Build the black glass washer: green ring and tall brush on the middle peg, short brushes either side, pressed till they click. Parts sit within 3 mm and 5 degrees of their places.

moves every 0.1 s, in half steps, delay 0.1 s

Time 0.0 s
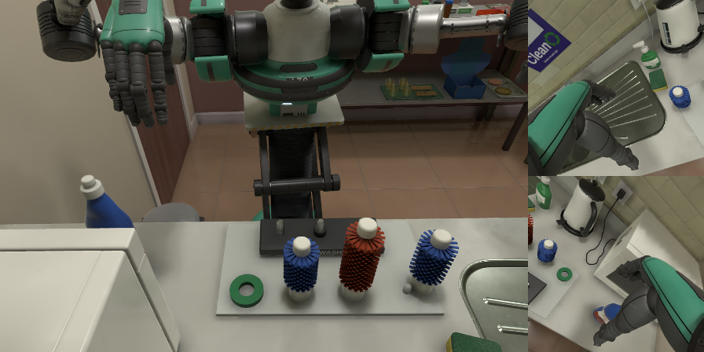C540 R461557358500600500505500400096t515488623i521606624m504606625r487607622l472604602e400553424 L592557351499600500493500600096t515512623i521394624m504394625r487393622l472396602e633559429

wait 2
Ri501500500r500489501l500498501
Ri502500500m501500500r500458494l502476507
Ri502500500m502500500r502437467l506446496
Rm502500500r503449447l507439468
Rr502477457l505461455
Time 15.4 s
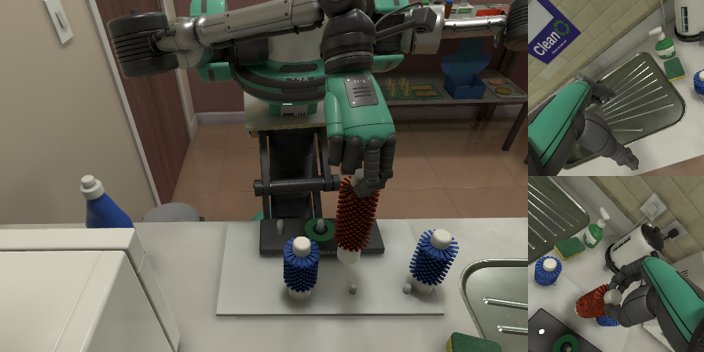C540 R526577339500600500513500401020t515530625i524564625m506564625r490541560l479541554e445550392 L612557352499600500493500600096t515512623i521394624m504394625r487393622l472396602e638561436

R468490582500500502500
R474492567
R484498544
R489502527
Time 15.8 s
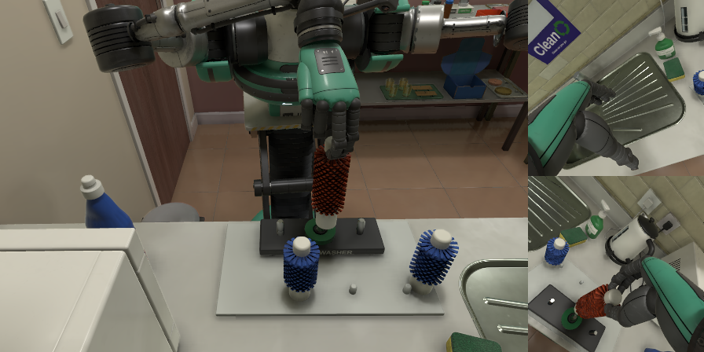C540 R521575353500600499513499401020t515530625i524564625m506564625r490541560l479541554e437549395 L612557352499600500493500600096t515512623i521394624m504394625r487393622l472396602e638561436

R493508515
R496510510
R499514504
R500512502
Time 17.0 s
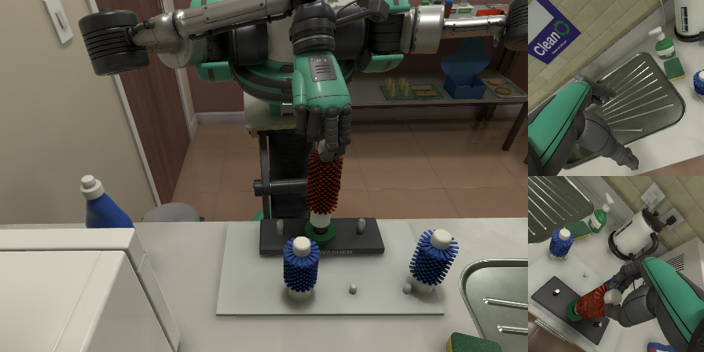C540 R520580356500600500513500401020t515530625i524564625m506564625r490541560l479541554e435551395 L612557352499600500493500600096t515512623i521394624m504394625r487393622l472396602e638561436

R500512502
R500510502
R500506500
R500502500
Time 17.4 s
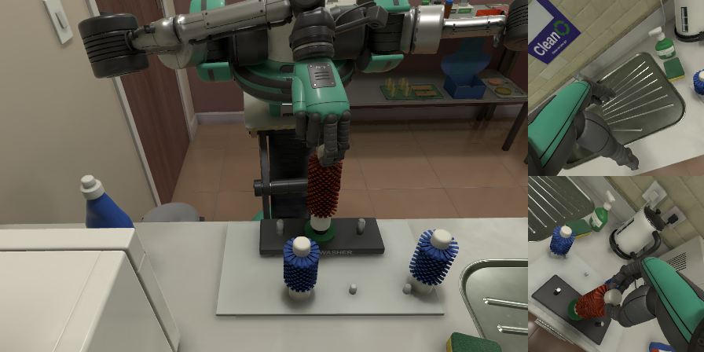C540 R520583357500600500513500401020t515530625i524564625m506564625r490541560l479541554e434551395 L612557352499600500493500600096t515512623i521394624m504394625r487393622l472396602e638561436

hold
hold
R502508500
R502516498
R500518498
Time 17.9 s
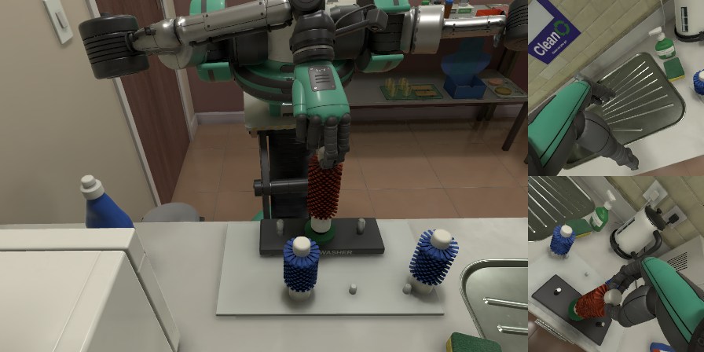C540 R520585356500600500513500401020t515530625i524564625m506564625r490541560l479541554e434552394 L612557352499600500493500600096t515512623i521394624m504394625r487393622l472396602e638561436

R500516498
R500520500
R500528500
R498536498
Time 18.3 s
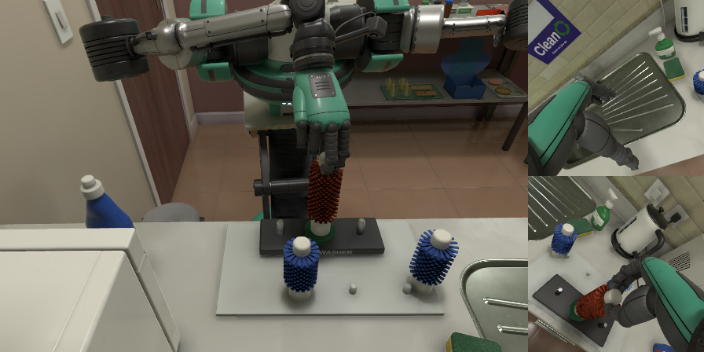C540 R521586357500600500513500401020t515530624i524565625m506564625r490541560l479541554e434553394 L612557353499600500493500600096t515512623i521394624m504394625r487393622l472396602e638561437

R499544496
hold
hold
R499532496
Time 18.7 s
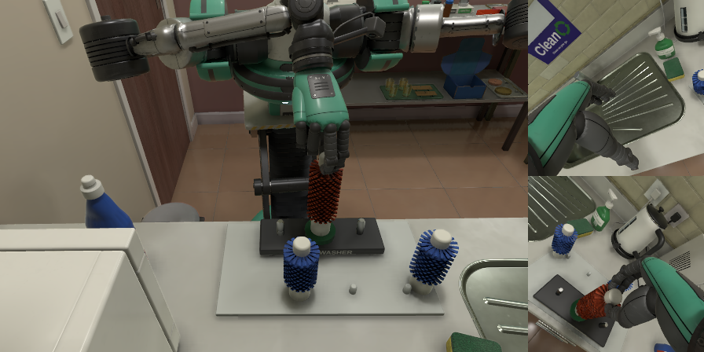C540 R521586357501600500513499401020t515530624i524565625m506565625r490541560l479541554e434554394 L612557353499600499493500600096t515512623i521394624m504394625r487393622l472396602e638561437

R499520496502500502500
R499506496
R498496498
R500494500
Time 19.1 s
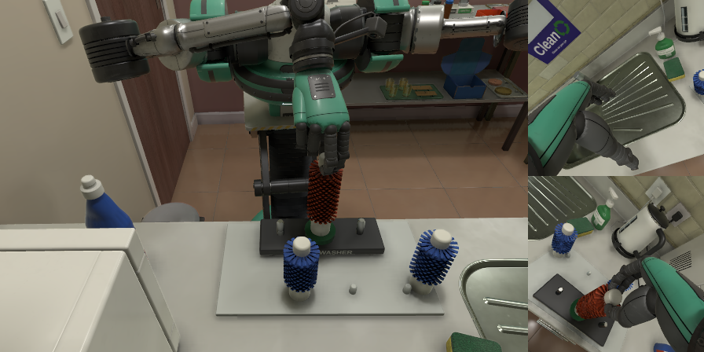C540 R521586356500600501513501401020t515529625i524564625m506564625r490541560l479541554e434553394 L612557352499600500493500600096t515512623i521394624m504394625r487393622l472396602e638562436

hold
hold
hold
hold
Rt500505499i500498500r500501499
